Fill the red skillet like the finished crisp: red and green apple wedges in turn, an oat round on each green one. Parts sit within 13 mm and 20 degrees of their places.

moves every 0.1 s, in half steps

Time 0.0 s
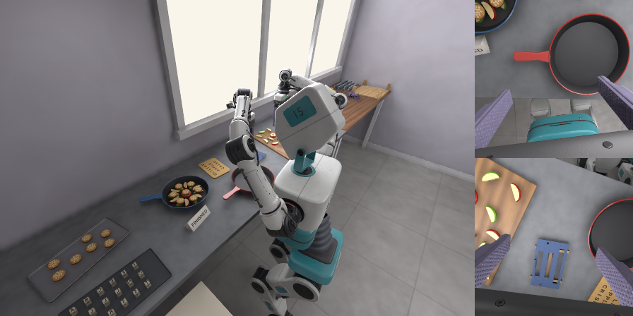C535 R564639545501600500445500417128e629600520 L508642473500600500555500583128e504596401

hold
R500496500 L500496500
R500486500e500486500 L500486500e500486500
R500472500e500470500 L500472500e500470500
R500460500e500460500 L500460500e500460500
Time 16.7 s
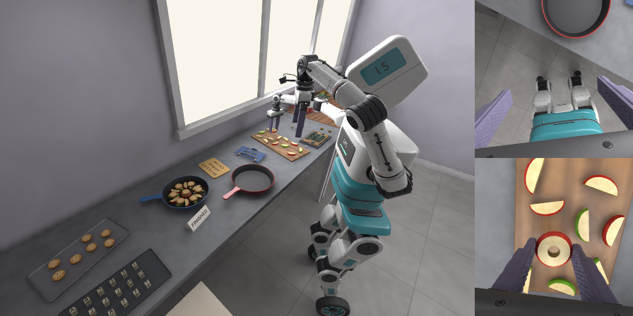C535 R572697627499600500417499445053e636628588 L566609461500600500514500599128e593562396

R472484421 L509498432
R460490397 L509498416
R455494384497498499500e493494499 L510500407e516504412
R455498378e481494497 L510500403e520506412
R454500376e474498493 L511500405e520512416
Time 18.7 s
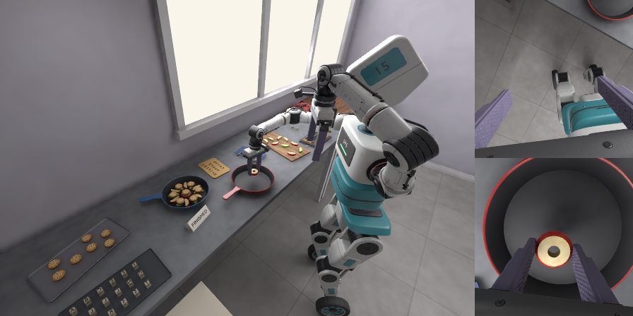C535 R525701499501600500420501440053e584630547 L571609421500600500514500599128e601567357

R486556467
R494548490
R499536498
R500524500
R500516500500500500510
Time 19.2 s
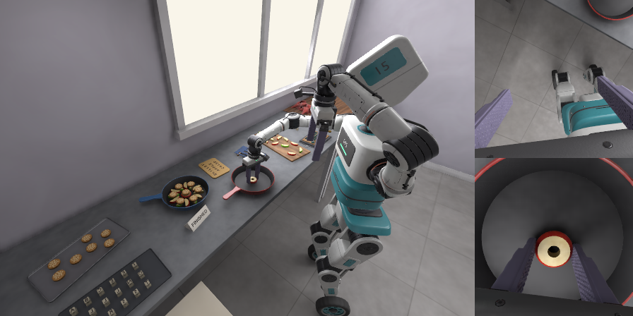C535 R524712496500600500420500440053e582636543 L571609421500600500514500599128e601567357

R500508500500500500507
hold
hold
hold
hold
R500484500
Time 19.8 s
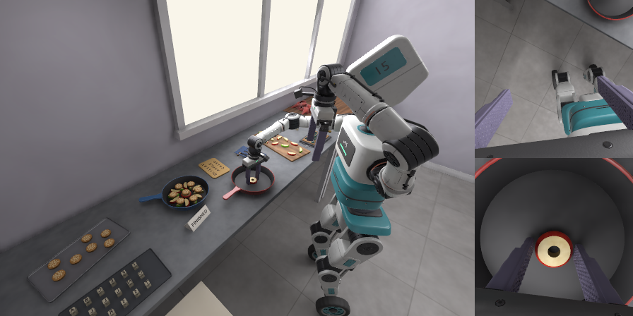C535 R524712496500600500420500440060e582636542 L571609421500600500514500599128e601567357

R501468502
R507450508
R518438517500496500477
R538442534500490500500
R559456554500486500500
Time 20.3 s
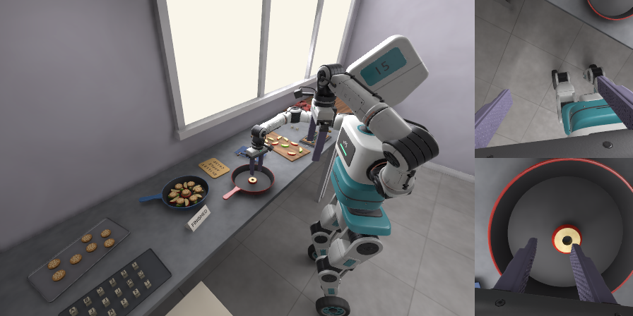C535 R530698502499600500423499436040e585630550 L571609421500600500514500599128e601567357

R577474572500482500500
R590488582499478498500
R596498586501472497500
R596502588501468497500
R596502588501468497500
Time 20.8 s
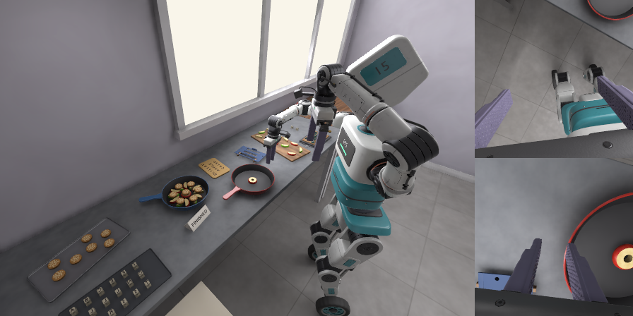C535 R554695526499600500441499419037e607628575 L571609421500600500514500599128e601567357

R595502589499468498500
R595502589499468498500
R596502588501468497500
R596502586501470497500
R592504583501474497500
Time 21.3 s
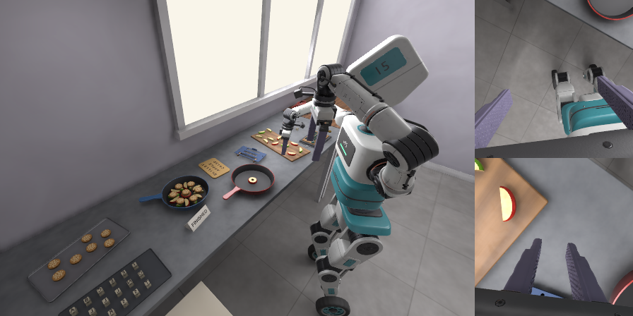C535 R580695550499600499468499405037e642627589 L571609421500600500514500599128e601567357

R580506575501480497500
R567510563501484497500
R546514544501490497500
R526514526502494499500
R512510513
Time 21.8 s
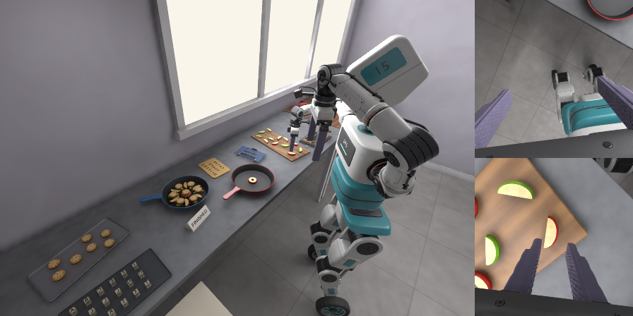C535 R594698563500600500479500402037e664626589 L571609421500600500514500599128e601567357

hold
hold
hold
R503510501
R505522502500502500500
R503532501
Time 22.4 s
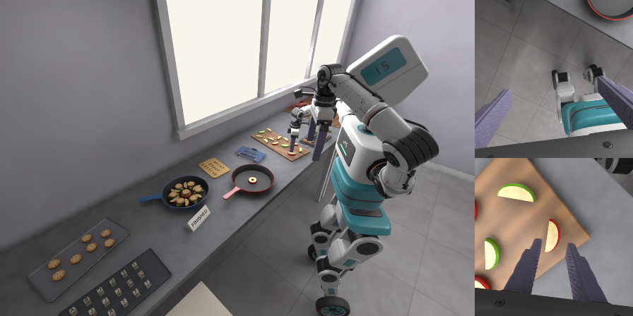C535 R595701564500600500478500402037e665626589 L571609421500600500514500599128e601567357

R503538501500502500500
R500534500
R500526500
R500518500
R500512500
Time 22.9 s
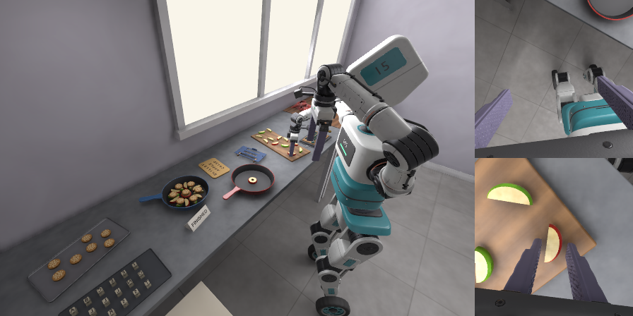C535 R595709564500600500477500403037e664626589 L571609421500600500514500599128e601567357

R500506500
R500502500
hold
R500500500500500500482
hold
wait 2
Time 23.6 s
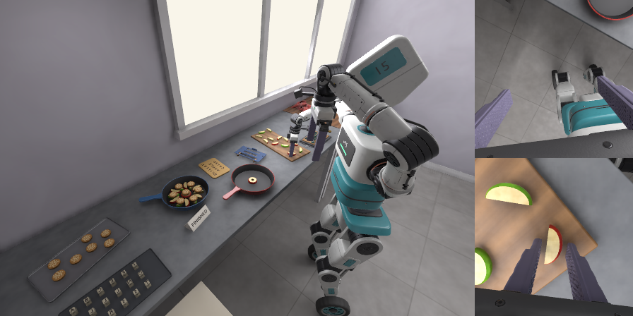C535 R595710564500600500477500403030e664626589 L571609421500600500514500599128e601567357

hold
hold
R500498500
R500494500
R500486500
R500474500
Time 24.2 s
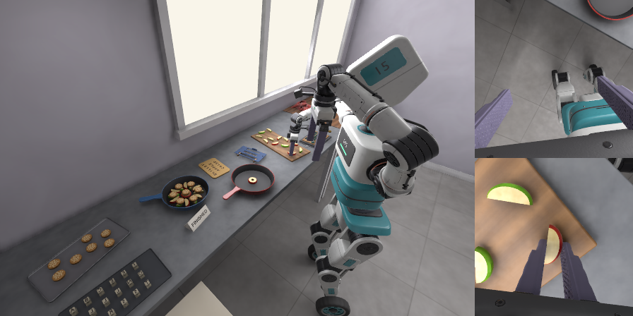C535 R595708564500600500477500403022e664626589 L571609421500600500514500599128e601567357

R500466500
R500462500
R500466500
R500480500
hold
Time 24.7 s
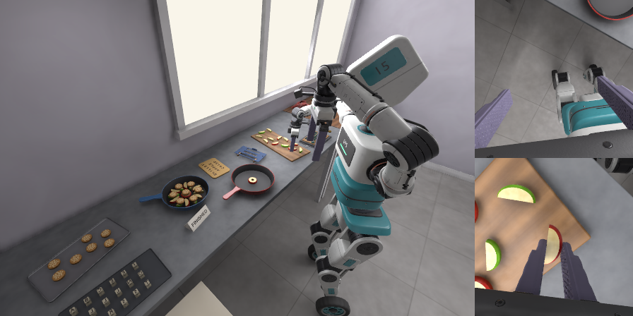C535 R595700564500600500477500403022e665625589 L571609421500600500514500599128e601567357

hold
hold
R491490495500502500500
R478480488500504500500
R452480472500506500500
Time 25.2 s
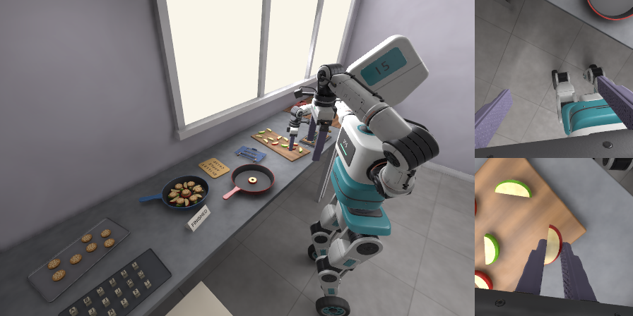C535 R591697562500600500475500403022e662626589 L571609421500600500514500599128e601567357

R429484458500510500500
R408490445500514500500e383504500 Le502500499
R394496435500518500500e367500487
R386498432500520500500e367498476
R388502431498522501500
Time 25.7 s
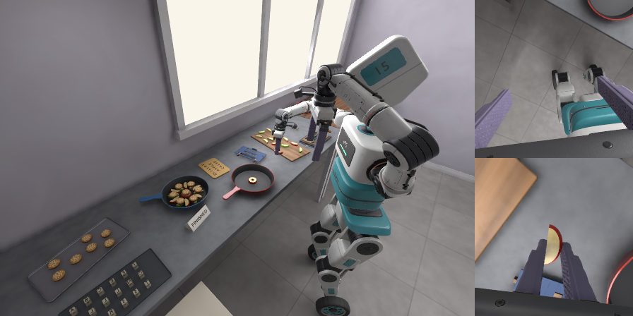C535 R564695544501600500460500408022e630627586 L571609421500600500514500599128e601567357

R389500433499524503500
R388500431501524502500
R388500431501524502500
R386502432499522503500
R387504434499520503500
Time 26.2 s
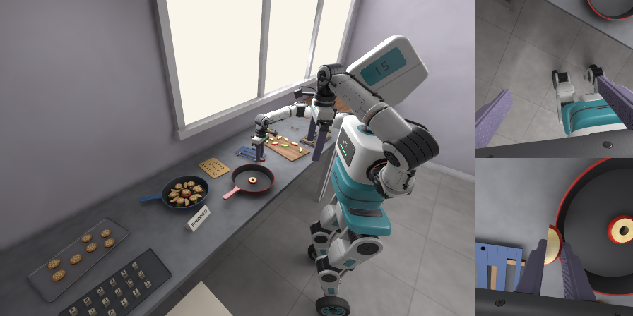C535 R533695525501600500441500419022e598628567 L571609421500600500514500599128e601567357

R389508435501518502500
R398520440501516502500
R415536450499512503500
R441552468499508503500
R466560486
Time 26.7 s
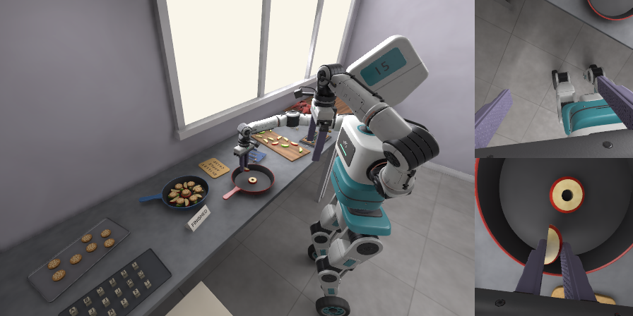C535 R511704511501600500432501427022e580631539 L571609421500600500514500599128e601567357

R486554497
R496540502
R498526501501502502500
R500516500501502502505
R500508500
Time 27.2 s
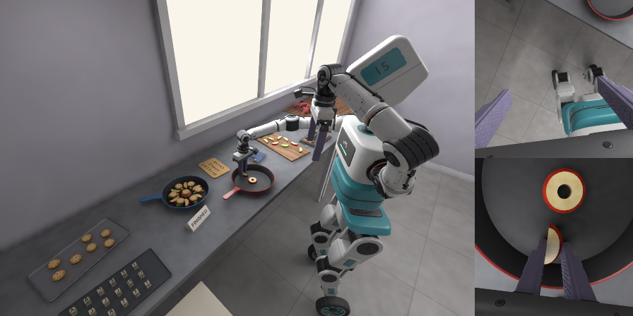C535 R510712511500600500431500428022e580636536 L571609421500600500514500599128e601567357

R501504502
hold
hold
hold
R500486500
R501468502
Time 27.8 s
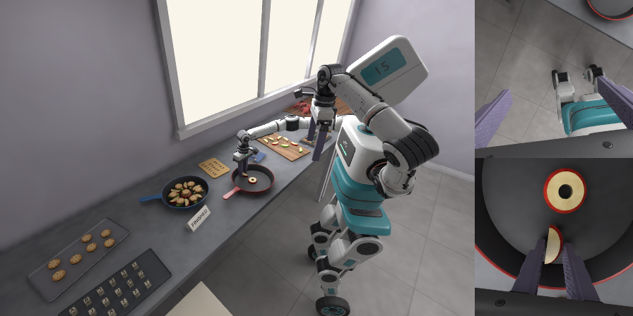C535 R510711511500600500431500428027e580636536 L571609421500600500514500599128e601567357

R507448506500502500500
R520438511500504500510
R543444526500508500500
R568456539499512498500
R590474552499518498500
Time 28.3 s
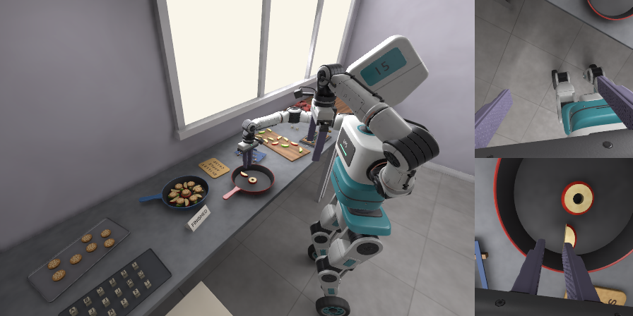C535 R519697516499600500427500432027e586629551 L571609421500600500514500599128e601567357

R604488559499524498500
R611498565499528498500
R613500564499532498500
R613502564498538496500
R611502565498540496500e604494565
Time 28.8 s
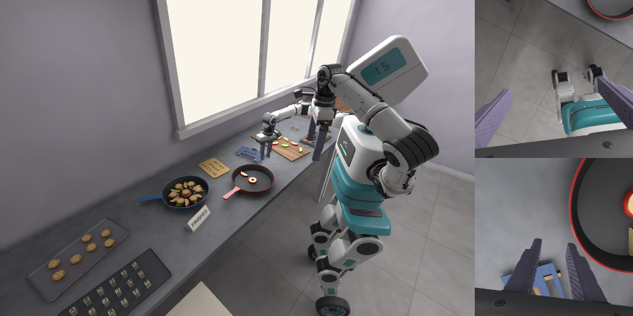C535 R548695534499600500410499455037e610628577 L571609421500600500514500599128e601567357

R611502565499540498500e614492557
R610502563499540498500e618494547
R612502562498540496500
R611502565498538496500
R611502565499536498500
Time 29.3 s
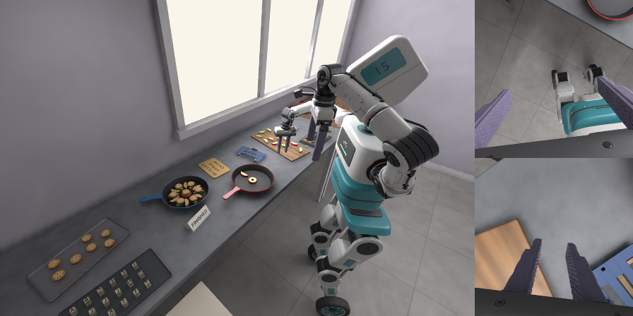C535 R579695552499600500400499491037e645627589 L571609421500600500514500599128e601567357

R611502565499536498500
R610502563501532497500
R607502562501526497500
R594504557499520498500
R577508546499516498500e587498465
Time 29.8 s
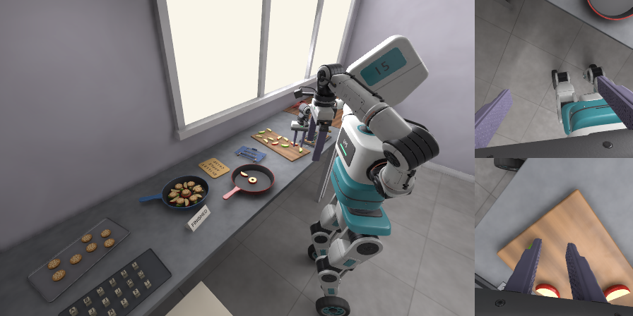C535 R608696569499600500402499519037e682624584 L571609421500600500514500599128e601567357

R553514530501510497500e552504474
R529514518501506497500
R512510508
R503504503
hold
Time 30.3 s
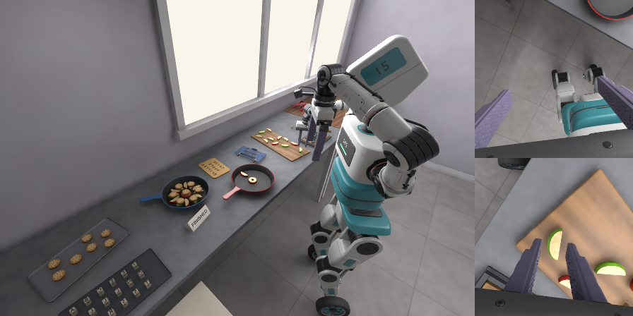C535 R616698574500600500403500525037e690625580 L571609421500600500514500599128e601567357

hold
R501510502
R501524502
R501534502500498500500
R498536501
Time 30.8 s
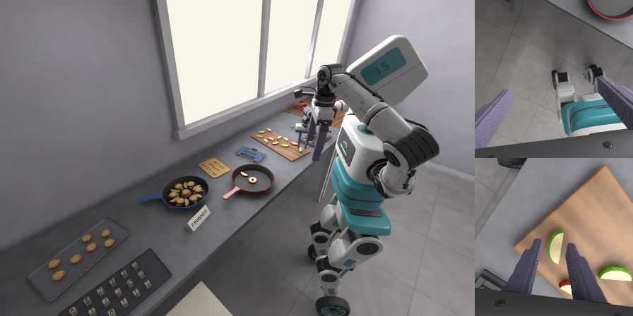C535 R616704575500600500403500524037e690624580 L571609421500600500514500599128e601567357

R500532500
R500526500
R500518500
R500512500
hold
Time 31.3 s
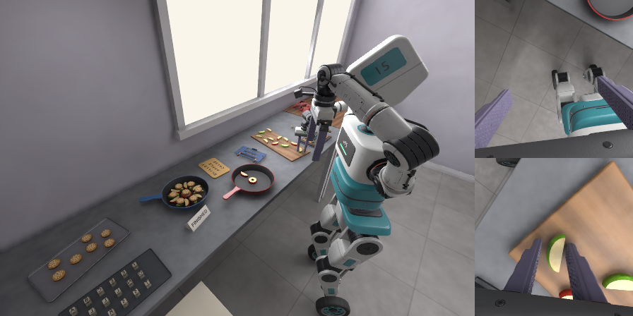C535 R616710575500600500403500524037e688623581 L571609421500600500514500599128e601567357

R500502500
R500500500500500500483
hold
hold
hold
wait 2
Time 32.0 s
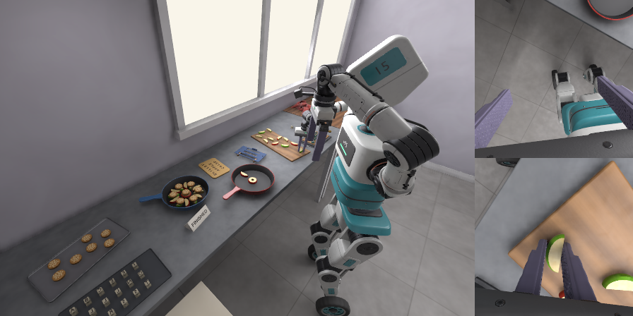C535 R616710575500600500403500524022e688623581 L571609421500600500514500599128e601567357

hold
R500494500500500500497
R500486500
R500474500
R500466500
R500462500e509510496
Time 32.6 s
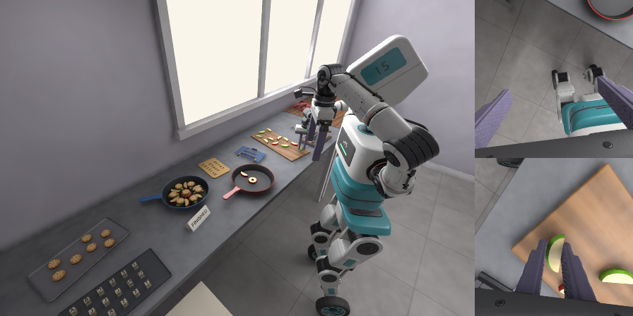C535 R616704575500600500403500524022e689623581 L571609421500600500514500599128e601567357

R502466499500500500500e507508495
R500480500
hold
hold
hold
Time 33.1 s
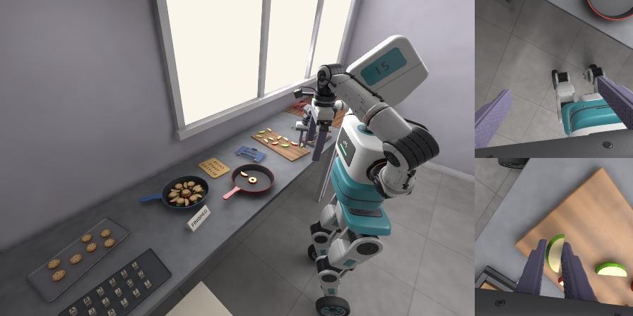C535 R616700575500600500403500524022e690624580 L571609421500600500514500599128e601567357

R493490494500504500500
R482482488500506500500
R459482474500512500500
R436484459500518500500
R416490448500524500500
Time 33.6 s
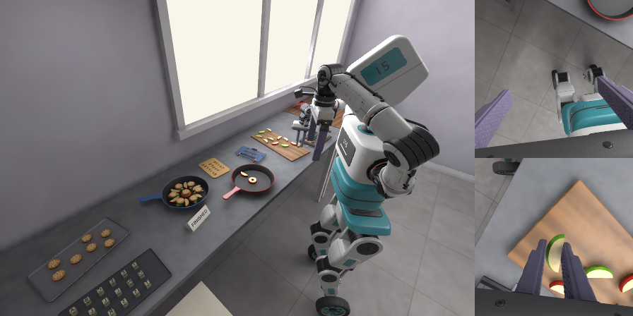C535 R607696569500600500405500533022e680625585 L571609421500600500514500599128e601567357

R402496439500530500500
R397498434500536500500
R397498434498542501500
R397500432498548501500
R395500433501550502500e368504485
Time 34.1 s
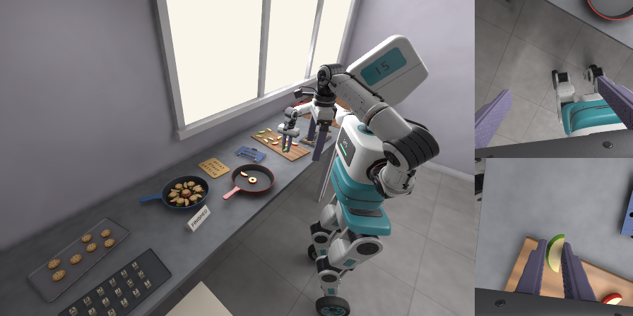C535 R579695551501600500424500565022e643628589 L571609421500600500514500599128e601567357

R395500433501552502500e375498473
R395500433499554503500
R396500435499552503500
R396500435501552502500
R395500433501552502500
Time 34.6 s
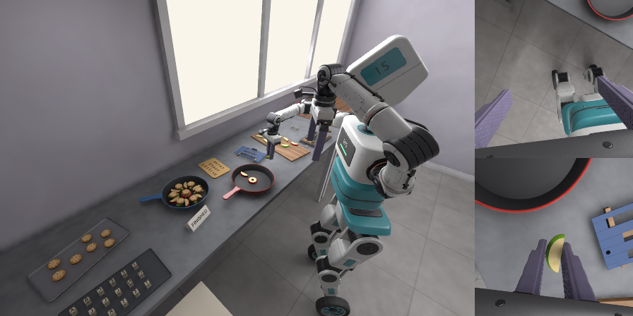C535 R550695532501600501465500593022e609628576 L571609421500600500514500599128e601567357

R395498433499552503500
R394498435499548503500
R394500435501542502500
R394504435501536502500
R396510436500532504500
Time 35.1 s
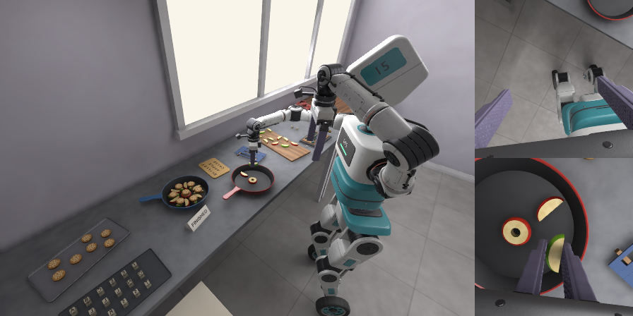C535 R521696512502600500507500600022e585629549 L571609421500600500514500599128e601567357

R412522447500524504500
R430536460502518504500
R452548477502512504500
R474552489501506502500
R487546499
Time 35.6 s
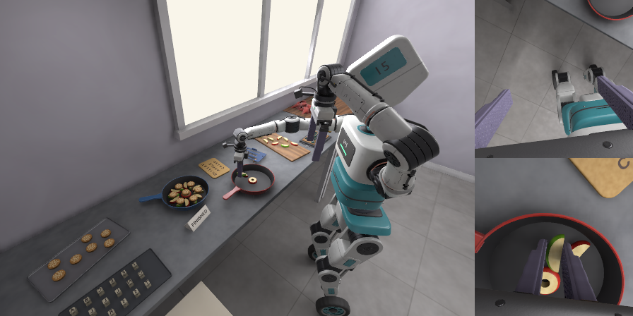C535 R505706502501600500523500597022e576633522 L571609421500600500514500599128e601567357

R494534502
R497522503
R498516501501500502505
hold
R501502502
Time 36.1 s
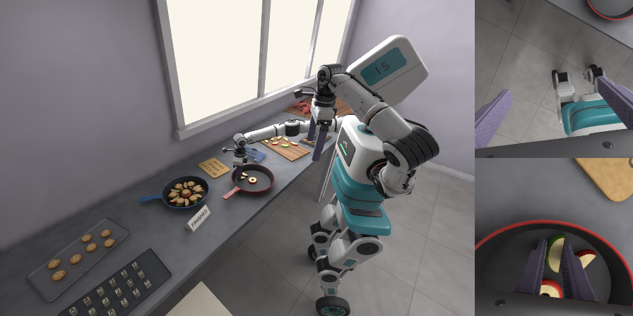C535 R505712501501600500523499597027e576636520 L571609421500600500514500599128e601567357

hold
hold
hold
R498486501
R501468502
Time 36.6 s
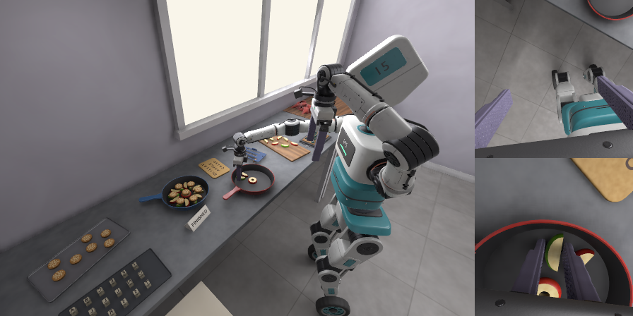C535 R505710502500600501523499597027e576635521 L571609421500600500514500599128e601567357

R507450506500502500500
R517438515500502500510
R538442534500502500500
R559456556500504500500
R579476572497506499500
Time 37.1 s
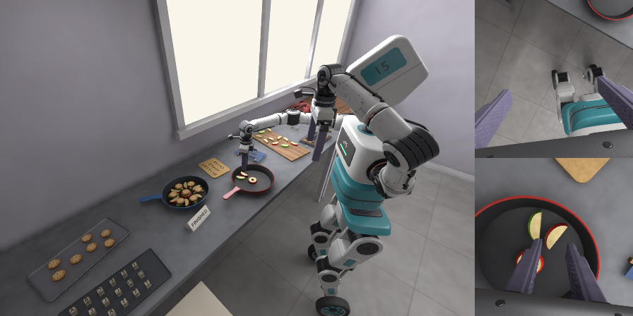C535 R515696512499600501526499597037e581629540 L571609421500600500514500599128e601567357

R592488581497508499500
R596498586499510498500
R596502586498512496500e583494598
R596502586498512496500
R595500589499514498500
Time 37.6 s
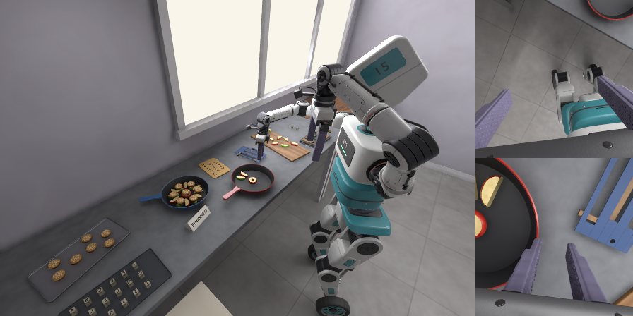C535 R540695536499600500536500593037e603628571 L571609421500600500514500599128e601567357

R595502589499514498500
R596502586500514496500
R596502586500514496500
R594502587499514498500
R594502587499514498500
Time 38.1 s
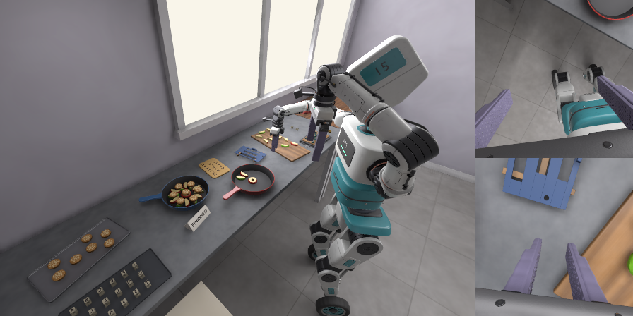C535 R566695560499600500548500588037e633628587 L571609421500600500514500599128e601567357

R594502587499514498500
R594500587501512497500
R592500588501512497500
R591500586500510500500
R590502584500508500500
